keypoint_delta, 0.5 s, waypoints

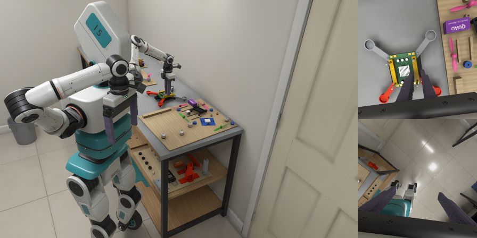R -187 617 864, 0 100 0, -46 0 -89, 128. L -51 956 1826, 0 100 0, 49 0 -87, 21. Base. Camera 1020, 2 54 84, 100 -3 0

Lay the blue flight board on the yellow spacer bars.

R500500500 L635500359492501497507501504 B500500500
